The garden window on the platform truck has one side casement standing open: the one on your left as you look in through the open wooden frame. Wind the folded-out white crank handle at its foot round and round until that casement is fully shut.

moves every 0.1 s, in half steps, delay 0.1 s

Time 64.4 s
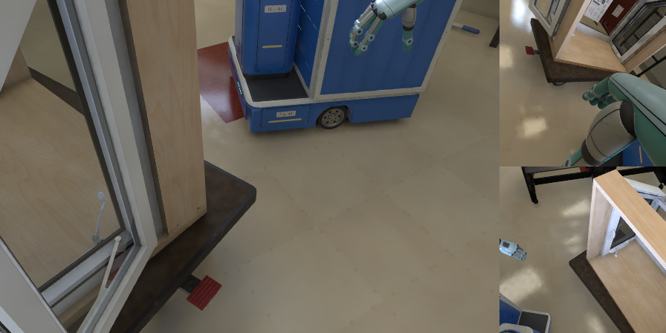C546 R590628484500600500402500481114t518487647i525624648m505625649r485625645l467623622e573492553

hold
R474506488501498497500t500503501i500496501m500496500r500496500l500497501
R433518470502496493500t500507501i500493501m500493500r500493500l500495503
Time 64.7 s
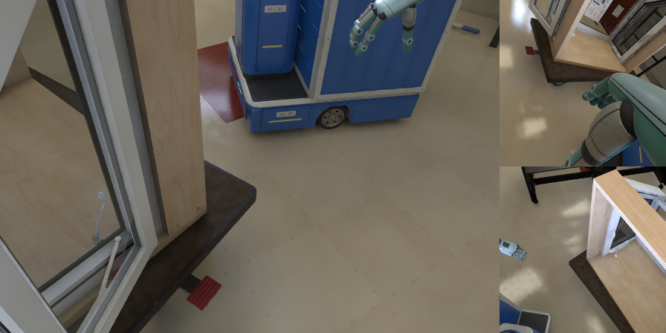C546 R589628484500600500402500481114t518488647i525623649m505624649r485624645l467622623e572492553

R393528455502496489500t500510501i500490500m500490500r500490500l500493504
R376532449502496489500t500511500i500490500m500489500r500490500l500494503
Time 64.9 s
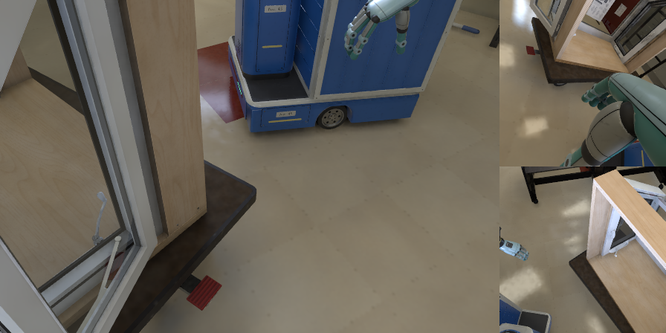C546 R581631480503600501402503480105t518494648i525616650m505618649r485618645l466618625e567491550

R371532449501494487500t500511500i500490500m500489500r500489500l501494503
R371532449501494487500t500510500i500490500m500489500r500489500l500495502
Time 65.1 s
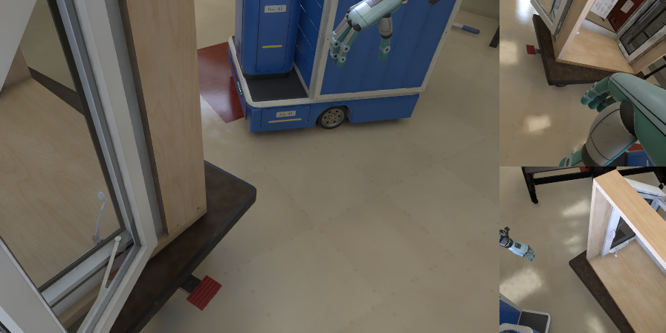C546 R570633476507600502403508478091t518501648i525610649m505611649r485611645l467612628e561491547

R369532449499494487500t500511500i500490500m500489500r500489500l500494502
R369530449497494486500t500511500i500490500m500489500r500489500l500491502
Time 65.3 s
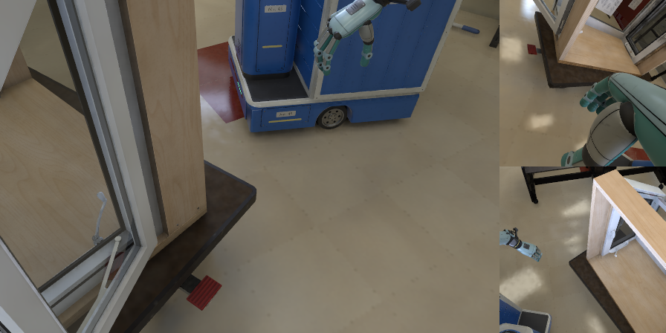C546 R559636472512599503404512477078t518507648i525603649m505604649r485604645l467610629e554492544

R370530451497494486500t500510500i500489500m500489500r500489500l500490501
R368530452495494487500t500510500i500489500m500489500r500489500l500490500
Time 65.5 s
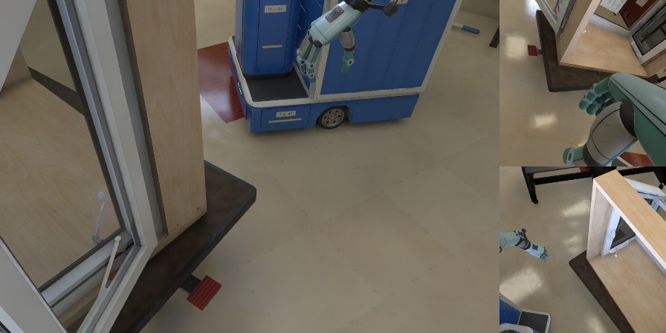C546 R548639467516599502405516475065t518514648i525597649m505597649r485597645l467602630e546492542

R367532454495494487500t500509500i500494500m500495500r500495500l500490500
R367530454493494488500t500508500i500495500m500495500r500495500l500495500
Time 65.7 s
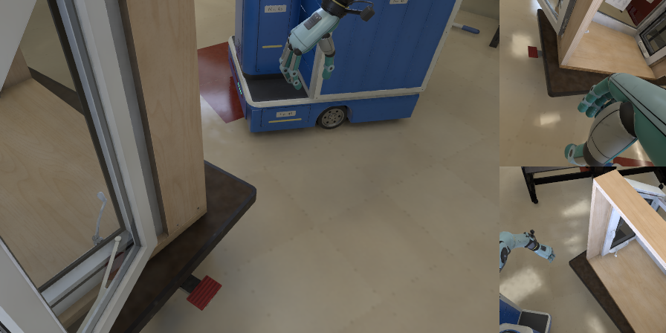C546 R537642463520598502406520473053t518520648i525591649m505591649r485591645l467596630e539493539

R367530454491494486500t500502500i500496500m500496500r500496500l500494500
R368530456489494487500t500499500i500499500m500499500
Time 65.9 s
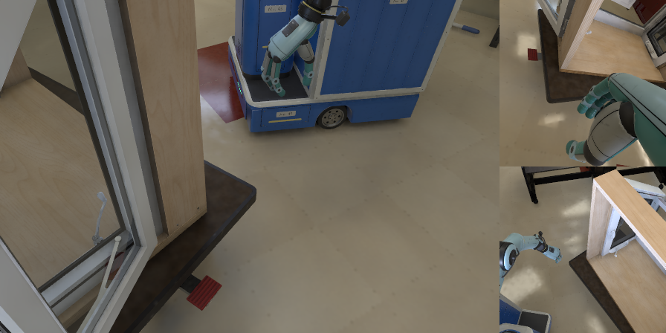C546 R526644460524597501407523470048t518523648i525588649m505589649r485589645l467593630e531495537

R368532456487492488500t500505499i500496499m500498499
R368532458486492490500t500501500i500499500m500499500
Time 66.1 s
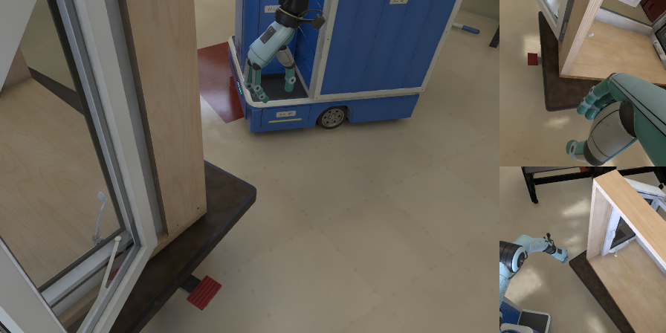C546 R515647456528596498409526467047t518523648i525588649m505588649r485588645l467590630e523497535

R367530459484492491500t500505500i500497500
R367530459482492492500t500499500i500501500
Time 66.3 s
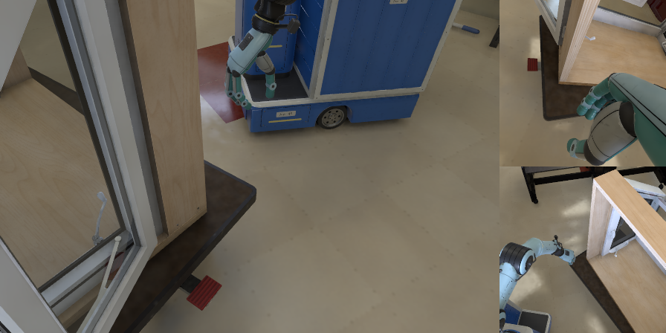C546 R504650452531595495411527464044t518525648i525586649m505587649r485588645l467590630e515499534

R367532459480492493500i500501500
R368530456478492493500
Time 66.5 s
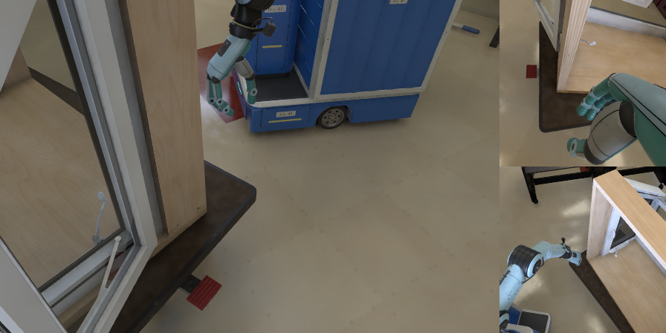C546 R492652449534594491413528460044t518525648i525586649m505587649r485588645l467590630e507503533

R370530456476492494500
R369528454475492497500
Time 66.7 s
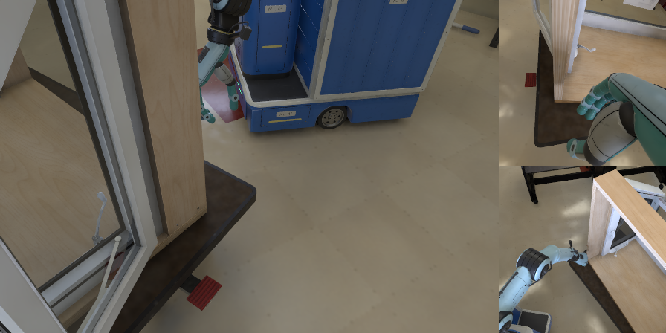C546 R481655445536592486414527456045t518524648i525587649m505587649r485588645l467590630e500507532

R371530453473492497500
R370528451470492501500
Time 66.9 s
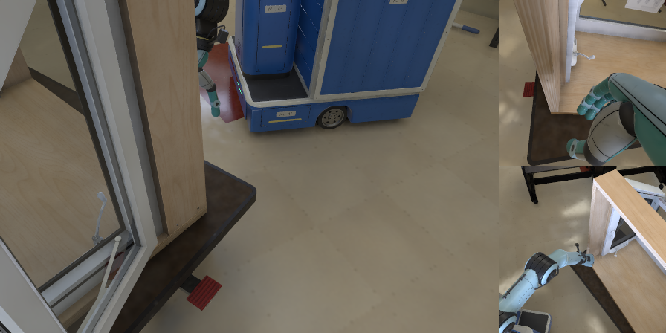C546 R470657440538591481416525452045t518524648i525587649m505587649r485588645l467590630e492513532

R372530450469492503500
R371526449467492504500
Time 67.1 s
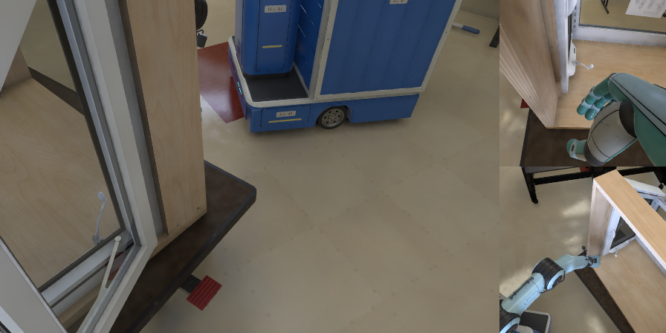C546 R459660436538589474417520447045t518524648i525587649m505587649r485588645l467590630e486521534

R372528446466492507500e445628540
R373526443464494507500e451638540
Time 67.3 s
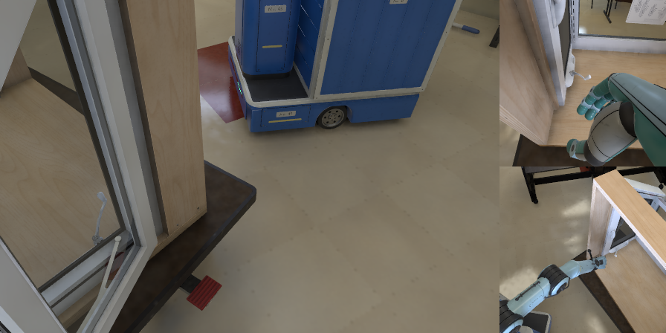C546 R448662431538587467419514443045t518524648i525587649m505587649r485588645l467590630e481530536

R376528445463494510500e456650541
R376526445462496512500
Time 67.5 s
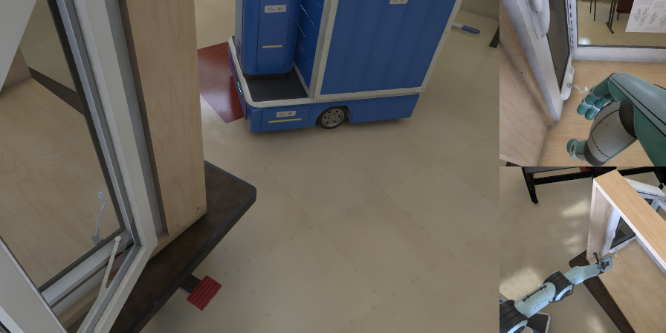C546 R438665426537584460420507440045t518524648i525587649m505587649r485588645l467590630e476541539

R378526444460498513500e455650523
R381526445459500516500e452640508
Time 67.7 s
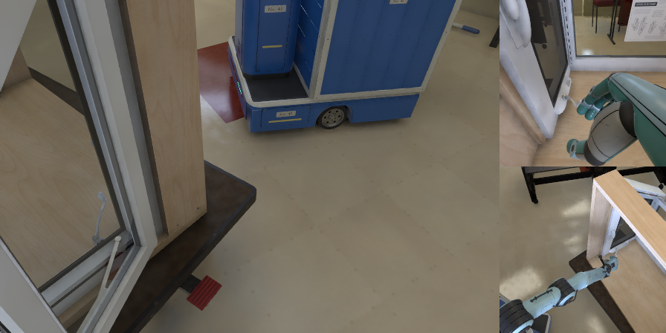C546 R427667421535580452421497439045t518524648i525587649m505587649r485588645l467590630e472553541

R390524448461500515500e452624497
R402520456465502515500e454606492
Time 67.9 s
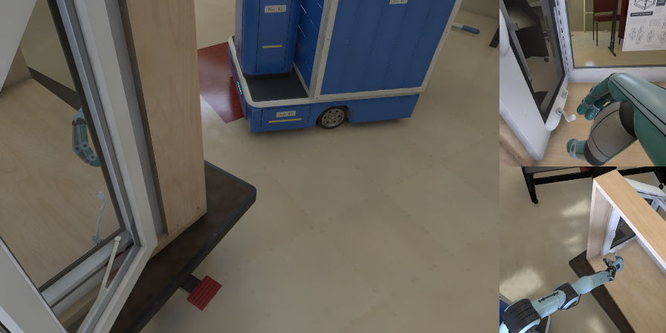C546 R417669417532576443422487439045t518524648i525587649m505587649r485588645l467590630e467563540

R430514467473502513500e467578491
R459508483e483546496
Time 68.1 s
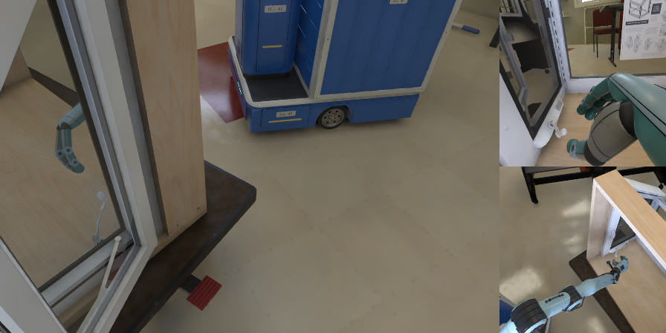C546 R410670413529572437422479441045t518524648i525587649m505587649r485588645l467590630e463570539

hold
hold
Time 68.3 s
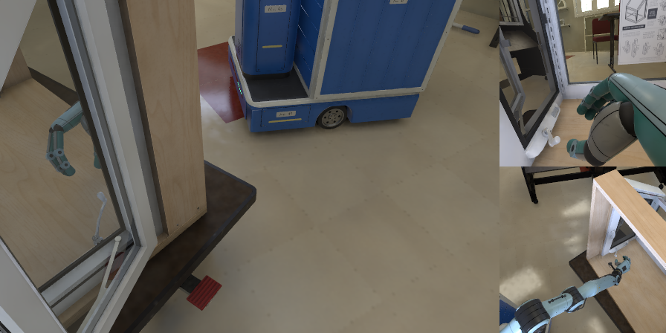C546 R408671412528571435422476441045t518524648i525587649m505587649r485588645l467590630e462573539

R499500498
hold
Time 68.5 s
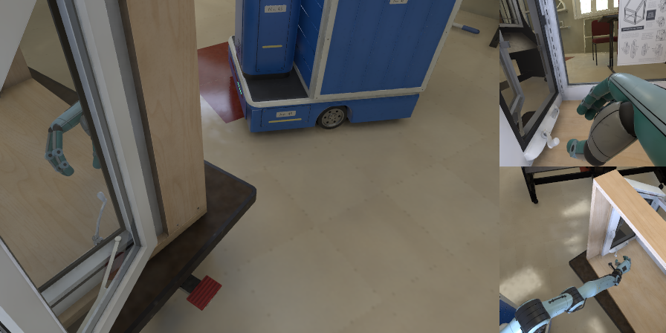C546 R408671412527570434422476442045t518524648i525587649m505587649r485588645l467590630e463573539

R504504494t500501500i500498500m500498500r500498500l500498500
R527524475t500505500i500495500m500495500r500495500l500495500e509516477
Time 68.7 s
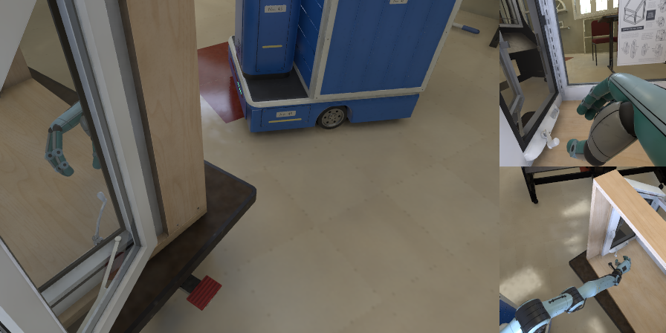C546 R408671412527570434422476442045t518524648i525587649m505587649r485587645l467590630e463573539

R549548454t500504500i500498500m500499500r500494500l500494500e516530458
R559558447t500501500i500499500m500499500r500499500l500499500e519536450
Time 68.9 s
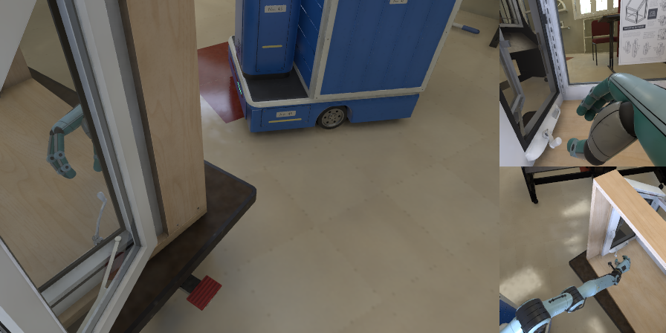C546 R411674409527570434422476442038t518528648i525583649m505584649r485583645l467586630e464575536

R552552457t500501500i500497500m500497500r500498500l500498500e518534459
R535536469t500504500i500495500m500495500r500495500l500495500e515528473
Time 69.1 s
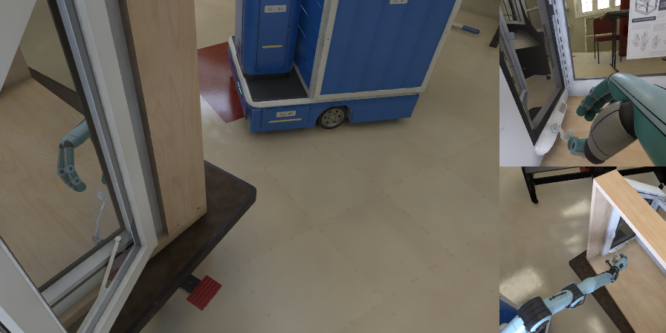C546 R416679404527570434422476442038t518527648i525583649m505584649r485583645l467586630e465578532

R524526480t500504500i500495500m500495500r500495500l500495500e513524484
R513514489t500504500i500495500m500495500r500496500l500496500e508516493
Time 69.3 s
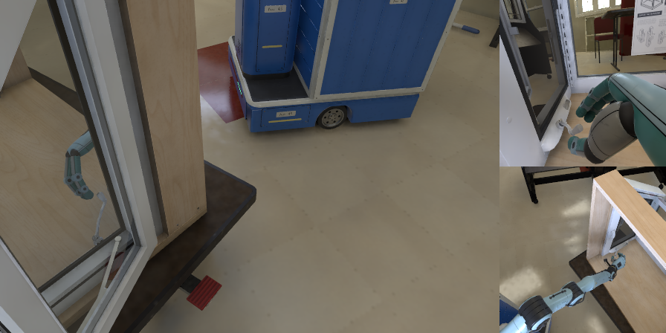C546 R418682402527570434422476442031t518531648i525580649m505580649r485579645l467581630e466581530

R507506495t500504500
Rt500501500i500499500m500499500
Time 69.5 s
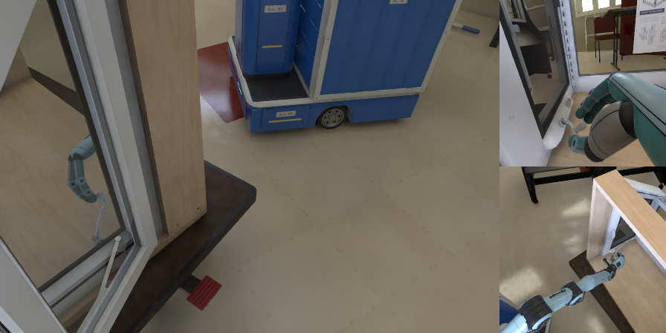C546 R419682402527570434422476442027t518532648i525577649m505577649r485578645l467580630e467581530

Rt500507499i500496499m500498499r500495500l500495500
Rt500501500i500498500m500499500r500498500l500499500
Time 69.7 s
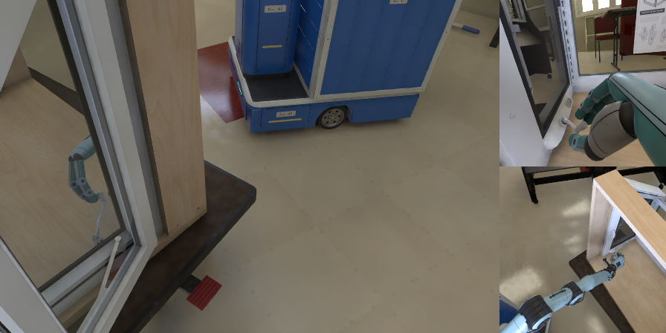C546 R419683402527570434422476442025t518534648i525576649m505577649r485577645l467579630e467582530

Rt500503500i500495500m500495500r500496500l501496500
Rt500502501r500495500l501495500
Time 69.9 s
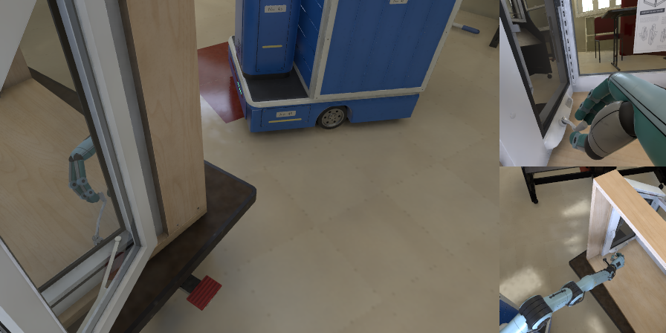C546 R419683402527570434422476442021t518536648i525574649m505575649r485574645l467578630e467582530

R500500500t500503500i500495500m500495500
Rt500504500i500495500m500495500r500495500l500495500
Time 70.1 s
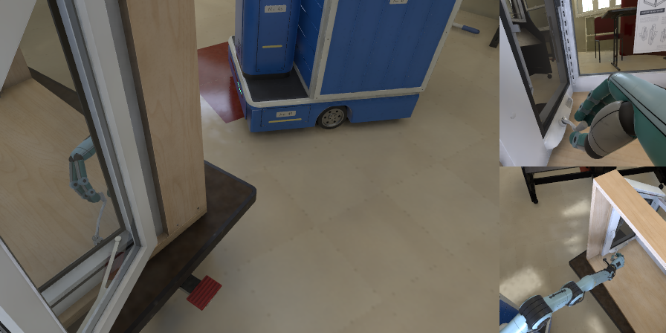C546 R419683402527570434422476442016t518538648i525571649m505572649r485570645l468573630e467582530

Rt500505500i500495500m500495500r500495500l500495500
Ri500495500m500499500r500495500l500495500
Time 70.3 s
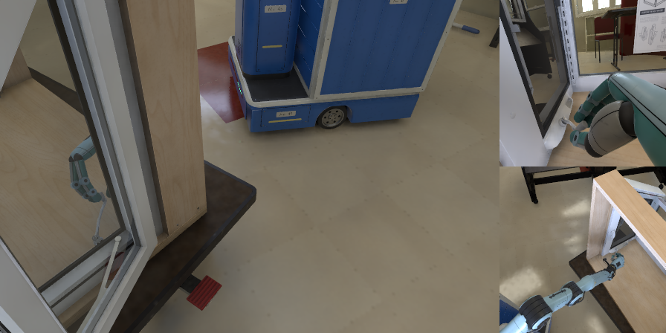C546 R419683402527570434422476442011t518540648i525568649m505570650r485568645l467571630e467582530

Rt500504500i500499500m500501500r500494500l500495500
Rt499505500r500495500l500495500
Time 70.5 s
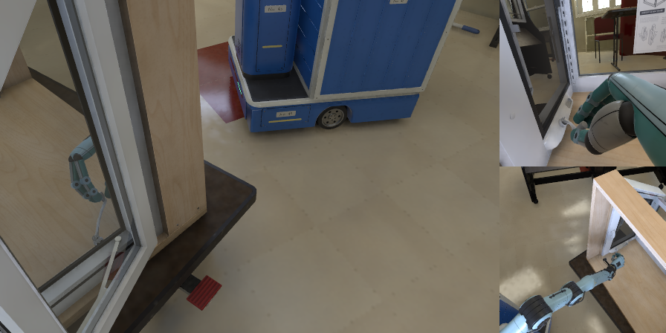C546 R419683401527570434422476442008t518543648i525567650m505570650r485565645l467567630e467582530

Rt499505500
Rt500501499i500497499m500498499r500500499l500499500
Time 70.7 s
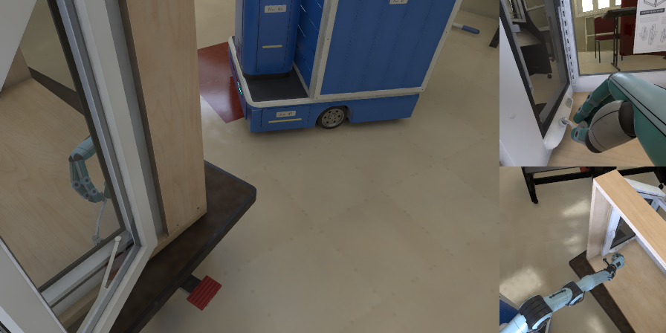C546 R419683402527570434422476442007t518544648i525568650m505571650r485562645l467564630e467582530

Rt501507497i500493498m500496498r500501500
Rt501514495i499490497m500494498
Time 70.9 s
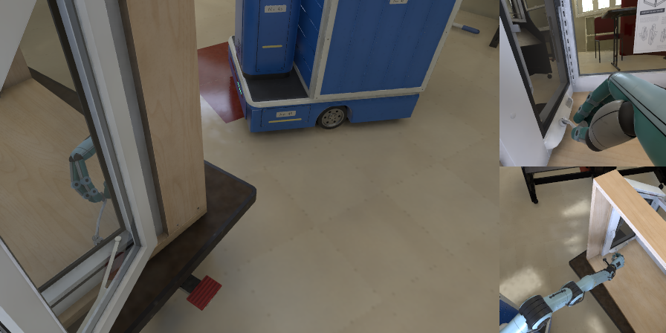C546 R419683402527570434422476442006t518545648i525567649m505570649r485562644l467564630e467582530

Rt502518493i499489496m500494498
hold
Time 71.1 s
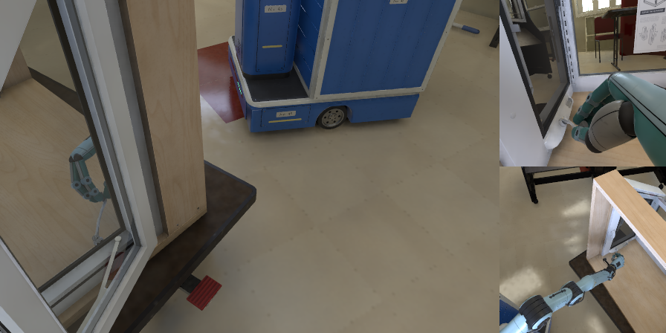C546 R419683401527570434422476442003t519547647i525565649m504570649r485563645l467565630e467582530

Rt502518493i499490496m501493497r500499500
Ri499490496
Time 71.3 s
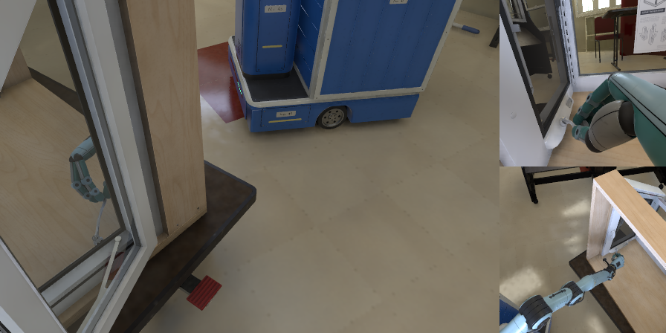C546 R419683401527570434422476442002t519548647i525564649m504570649r485563645l467565630e467582530

hold
hold
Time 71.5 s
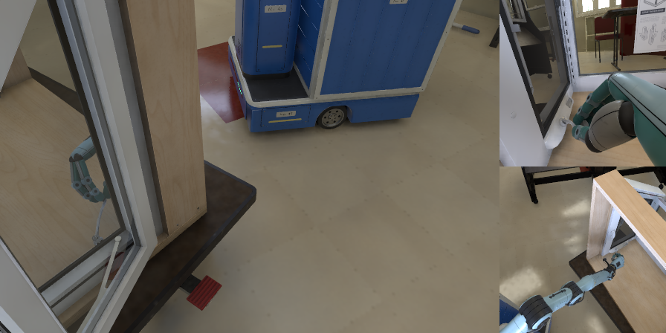C546 R419683401527570434422476442002t519547647i525564649m505570649r485562645l467565630e467582530

R509480490
R519462476
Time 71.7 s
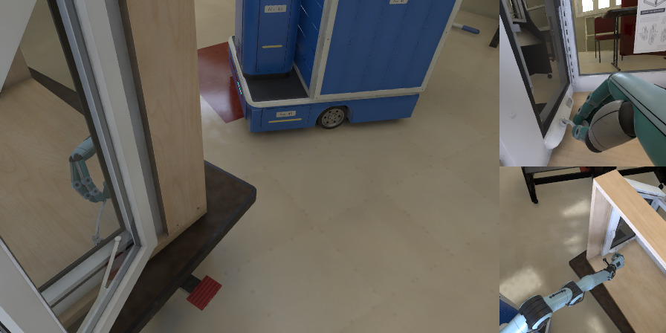C546 R420683401527570434422476442002t519548647i525564649m505570649r485562645l467565630e467581530

R519440448
R507432429
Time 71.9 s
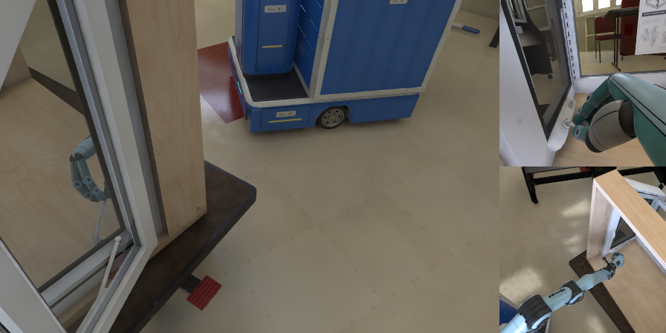C546 R421678398527570434422476442001t518547647i525563648m505570649r485562645l467565630e468579528

R483440417
R463456414
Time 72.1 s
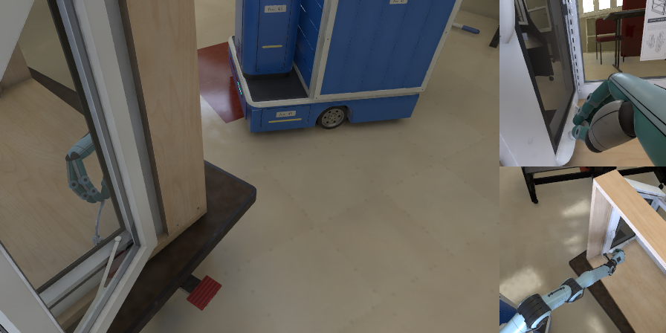C546 R421673391527570434422476442001t519547647i525563648m505570649r485562645l467565630e468577525

R443480430
R434498450
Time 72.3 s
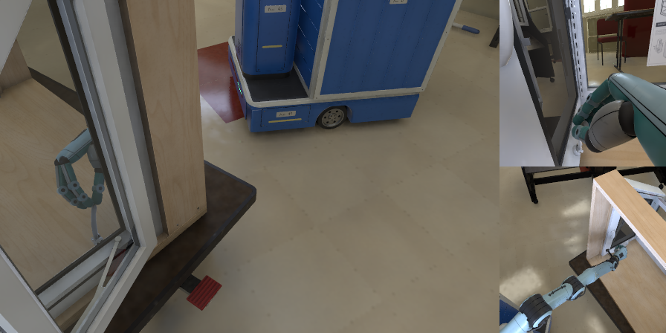C546 R417670384528570435422476441001t519547647i525563648m505570649r485562645l467565630e466580521

R431512471
R432524490
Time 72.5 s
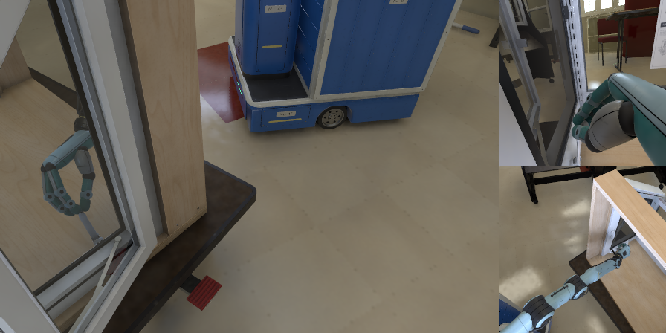C546 R412671381528570435422476441001t519547647i525563648m505570649r485562645l467565630e463584519

R436532505
R441540520
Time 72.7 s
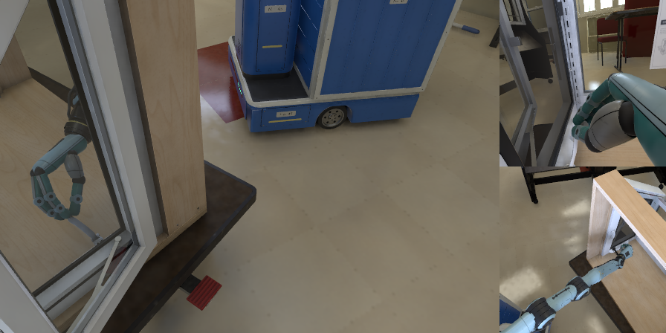C546 R407673381528570435422476441001t520547647i525563648m505569649r485562645l467565630e460589519

R452544531t499518493i499492497m500493497
R462544536
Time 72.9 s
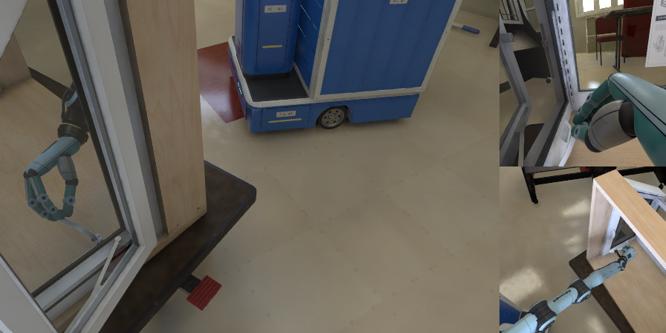C546 R403677383528570434422476442001t521547647i525563648m505568649r485562645l467565630e458594521

R469546537
R476550539
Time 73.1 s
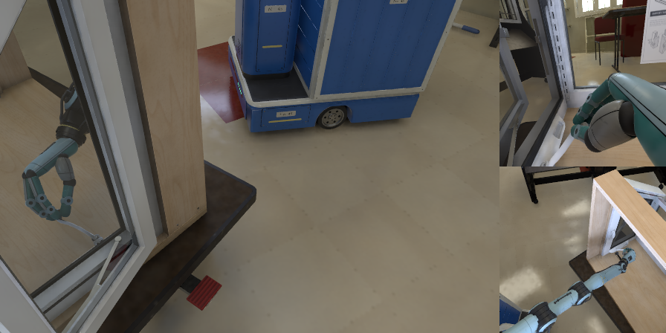C546 R400680385527570434422476442000t521547647i525563648m504567648r485562645l467565630e457597523

R482558543
R494562552t496517493
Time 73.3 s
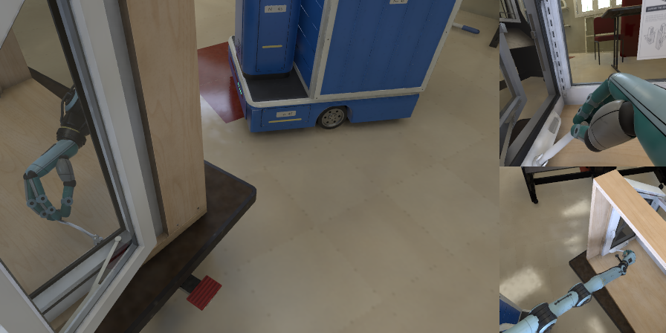C546 R399684388527570434422476442000t522549647i525563648m504568648r485562645l467565630e457600524

R509558558
R525542561t496514495i499492497m501492497l500499500
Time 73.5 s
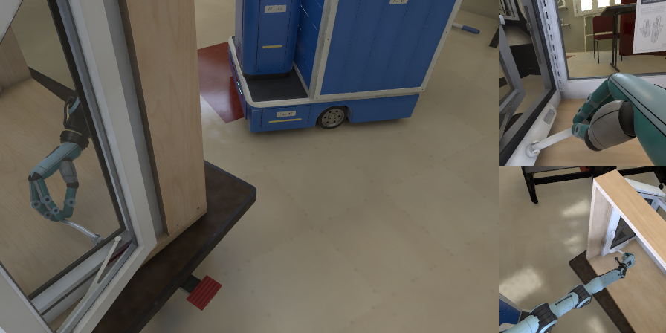C546 R400689392527570434422476442000t520551646i525563648m504570650r485562645l467565630e456601526

R545524562t497513495m501490495e509438507
R559506559e514416503
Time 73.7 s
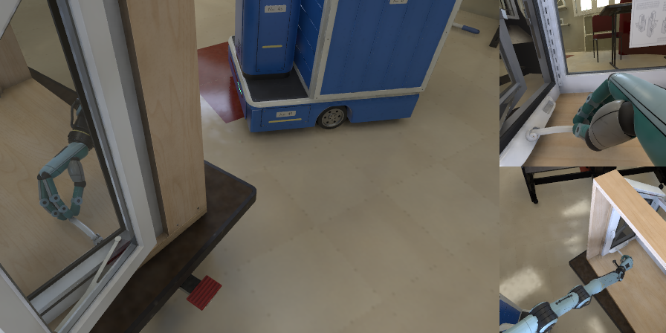C546 R403692397527570434422476442000t519551646i525563649m504572651r485562645l467564630e457597527

R572480548i500490496m502487493r500499500e522400496
R579456532e531394492
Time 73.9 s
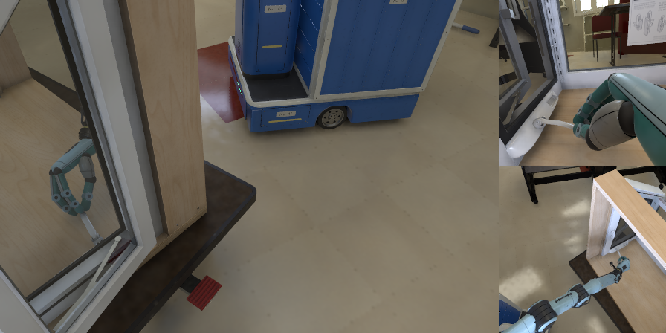C546 R409692401527570434422476442000t519552646i525563649m504572651r485562645l467564630e459589527

R577434505500500500500t498511495e535398486
R568420481t498511496m501488494
